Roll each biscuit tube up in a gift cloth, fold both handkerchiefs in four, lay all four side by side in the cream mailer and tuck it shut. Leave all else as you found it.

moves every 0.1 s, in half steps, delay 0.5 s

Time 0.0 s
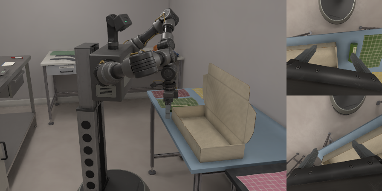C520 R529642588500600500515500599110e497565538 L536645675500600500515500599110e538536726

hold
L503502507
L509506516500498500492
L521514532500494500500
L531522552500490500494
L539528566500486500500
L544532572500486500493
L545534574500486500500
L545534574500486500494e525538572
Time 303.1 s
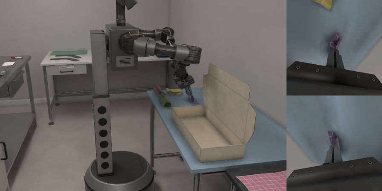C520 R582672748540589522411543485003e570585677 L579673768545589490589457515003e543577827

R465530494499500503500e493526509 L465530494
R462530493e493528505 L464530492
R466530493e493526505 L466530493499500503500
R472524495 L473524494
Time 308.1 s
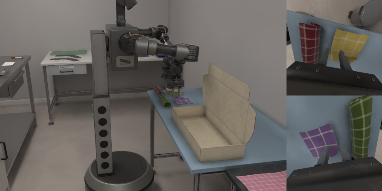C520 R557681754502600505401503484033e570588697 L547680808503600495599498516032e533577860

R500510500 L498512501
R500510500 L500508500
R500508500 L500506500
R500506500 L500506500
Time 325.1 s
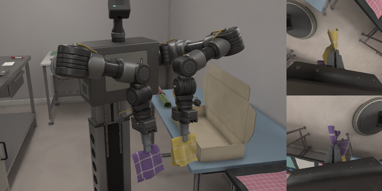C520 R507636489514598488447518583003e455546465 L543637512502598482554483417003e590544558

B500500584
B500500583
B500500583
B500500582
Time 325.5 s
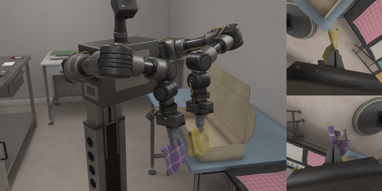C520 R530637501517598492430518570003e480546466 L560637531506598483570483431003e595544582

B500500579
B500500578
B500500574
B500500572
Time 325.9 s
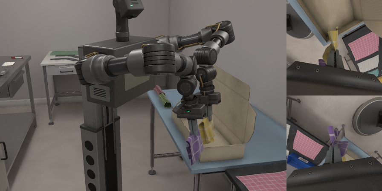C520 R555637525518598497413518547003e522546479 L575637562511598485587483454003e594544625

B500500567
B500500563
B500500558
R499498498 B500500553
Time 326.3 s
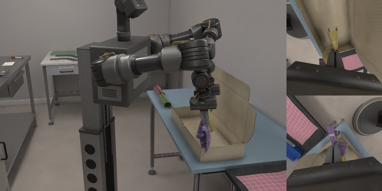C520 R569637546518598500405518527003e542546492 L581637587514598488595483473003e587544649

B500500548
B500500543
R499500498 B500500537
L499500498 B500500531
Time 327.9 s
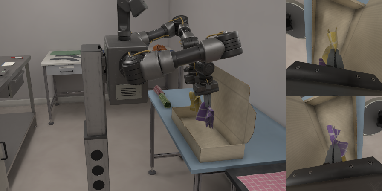C520 R581636598517598509403518484003e581546537 L574637639518598495597483517003e553544698

hold
R499500498 L499500503500504500500
R500500496500498500500 L497500503503510501500
R501500493500496500500 L496500506505520502500
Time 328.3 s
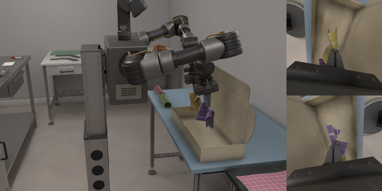C520 R581636598517598509403518483003e581546537 L574637639518598495597483517003e553544698

R502500490500494500500 L497500508507528501500
R503500486500492500500 L497500512507532501500
R501500482498488501500 L495498513508532503500
R502498480498486501500 L495498513508534503500
R504498479497486499500 L497500512508534503500
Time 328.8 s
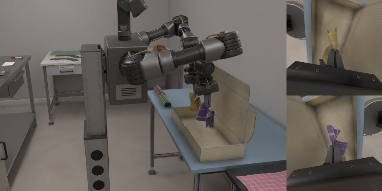C520 R581637597516598509403518483003e581546536 L574637640517598495598484512003e553544698

R505500476499486498500 L497500512508534503500
R502500475500486500500 L497500512508534503500
R502500475498486501500 L497498512508534503500
R504500474498484501500 L495500513508534503500e497488497
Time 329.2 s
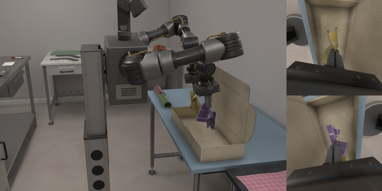C520 R581637595516598509404518477003e581547533 L573637642515599496599485493003e552543699

R504500474498484501500 L495500513508534503500
R502498475500484500500 L495500513508534503500
R504498474499486498500 L497500512507534501500
R505500476497486499500 L497502514505534502500
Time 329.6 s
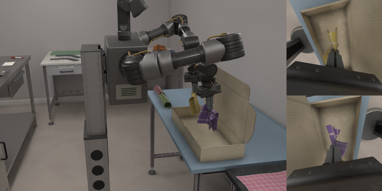C520 R582637590515598510407518468003e581547528 L572637644512599498594488469003e552543699

R505500476497484499500 L497502519506534504500
R503500477498484501500 L498504520506534504500
R502500475500486500500 L497504519506534504500
R504500474500486500500 L498504516506534504500
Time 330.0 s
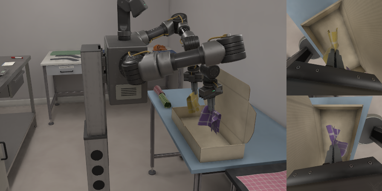C520 R583637585514598511411517458003e580547521 L572637647510599501584492446003e551541699

R504500474498484501500 L498502516506534504500
R502500475497484499500 L498502516504534505500
R502500475497484499500e491494475 L497504519503534503500e494492507
R503500477498486501500 L498504520505534502500
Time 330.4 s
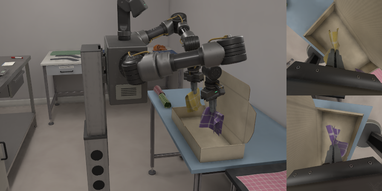C520 R584636580513599511416517448003e579548516 L571637650509600503569496428003e551541701

R505498476500486500500 L497504519506534504500
R504500474500484500500 L498506516506532504500
R503500472498484501500 L499512513506528504500
R504500474498486501500 L498520512508520503500
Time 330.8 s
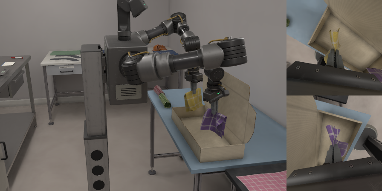C520 R584637575512599511422516439003e577548510 L571638654507600505549501413003e550540702

R505500476497486499500 L498532510510512502500
R503500477499486498500 L499540507510504502500
R501500478500486500500 L499544503510502502500
R502500480500488500500 L501544502509500500500
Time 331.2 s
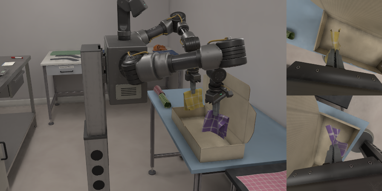C520 R585636570511599512429516431003e575548504 L571639657506600507528505404003e549539703

R504500483498490501500 L499544503511500500500
R502498488498492501500 L500542504509498500500
R501498493 L499532503507500501500
R500500496499498498500 L499520503505500502500
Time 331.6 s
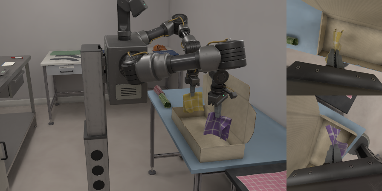C520 R586637565510599512436515424003e573549500 L570645659505599513518512402003e552543700

R501500497499498498500 L498510501
hold
L500500500
hold
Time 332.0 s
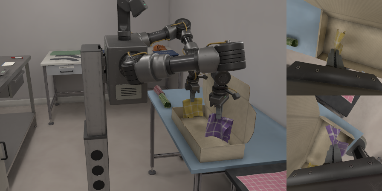C520 R586637562508599512442515420003e572549496 L570654660504598519518518403003e556550694

hold
hold
hold
hold
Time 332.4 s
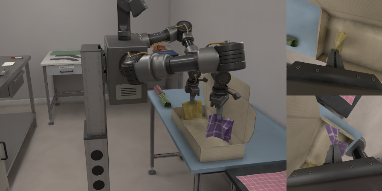C520 R586637561509599512443515419003e572549496 L570657660503598522518521404003e557552692

hold
hold
hold
hold
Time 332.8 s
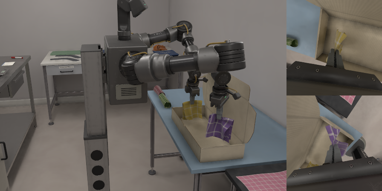C520 R586637561509599512443515419003e572549496 L570657660503598521518521404003e557552692

hold
hold
hold
hold
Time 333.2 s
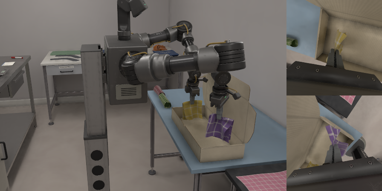C520 R586637561509599512443515419003e572549496 L570657660503598521518521404003e557552692

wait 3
L498504501504500500500
L499510503509500500500
L498518505514498503500
L499524507519498503500
L500526504519498503500
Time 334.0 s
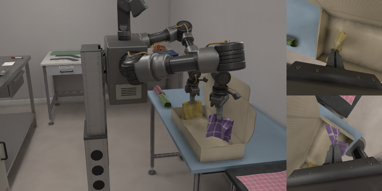C520 R586637561509599512443515419003e572549496 L570657660503598521518521404003e557552692

L501524497517500504500
L502520488512500502500e510516448
L501516482509500500500
L502514475
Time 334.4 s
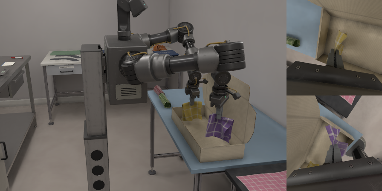C520 R586637561509599512443515419003e572549496 L570659661501596528518527406003e558554688

L505512472
L507512471
L506512469500500500500
L504512470
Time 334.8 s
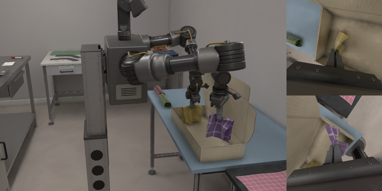C520 R586637561509599512443515419003e572549496 L570664660500593538518537409003e561558678

L504512468
L506512469
L505514467
L505516467497500499500
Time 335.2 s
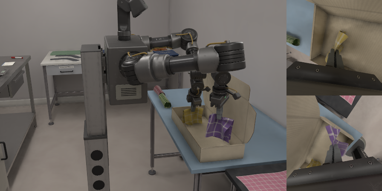C520 R586637561509599512443515419003e572549496 L571666654500592539518539410003e562561671

L505518467
L505520467
L505522467
L505522467497500499500
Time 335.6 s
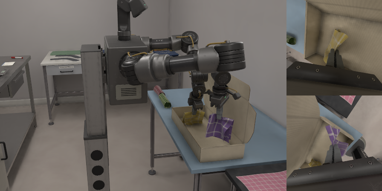C520 R586637561509599512443515419003e572549496 L572669647500592539518539410003e562565663

L506524469
L505528467
L505530467497502499500
L505528467
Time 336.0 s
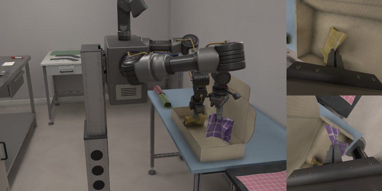C520 R586637561509599512443515419003e572549496 L573673641500592538518538409003e562568659

L504528470497500499500
L505528472497500499500
L505526472497500499500
L506520478497500499500
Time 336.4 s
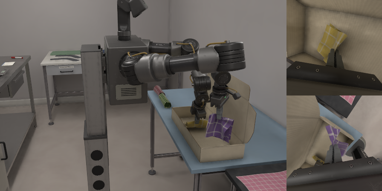C520 R586637561509599512443515419003e572549496 L575678635500593537518537409003e562573653

L502514484
L501506493
hold
hold
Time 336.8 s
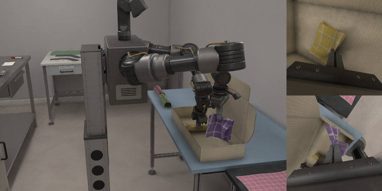C520 R586637561509599512443515419003e572549496 L576684628501593536518535408003e561578647

hold
L500500500498500501490
L499500498498500501510
L500498496496500500506
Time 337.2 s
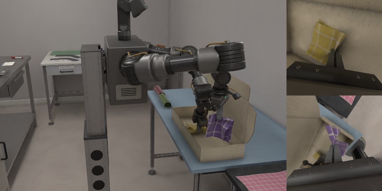C520 R586637561509599512443515419003e572549496 L576686626501594535518534408003e560581644

L499496494495500498512
L502496495493500499500
L501496493493500499510
L502494490488502498500
L503490486483502496506
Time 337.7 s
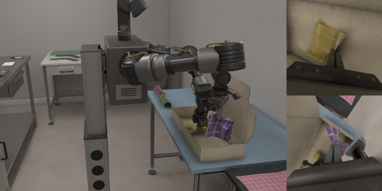C520 R586637561509599512443515419003e572549496 L576686625501594533518533407005e560581645

L503482486481502497500
L503474488483500496505
L501462493483500496500
L500450500486500497505
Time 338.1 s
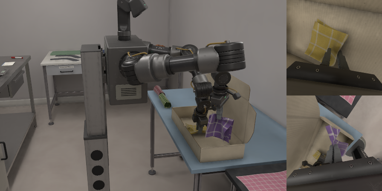C520 R586637561509599512443515419003e572549496 L576686624501596529518528406022e560580647

L496446511487496499500
L491446519488488498505
R498500505498496501500 L486452532490478498500
R497500508498490501500 L482454543491470500504
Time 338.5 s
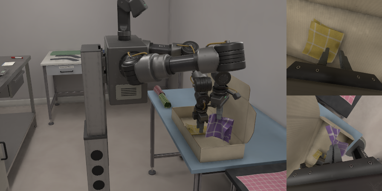C520 R586637561509599512443515419003e572549496 L577682621504598518518517403032e562577654

R497502514496482500500 L479456548492466501500
R497502519493474499500 L479456548492464501505
R497502523490470498500 L479456548494464501500
R497502523488468498500e515486546 L480456550494464501504
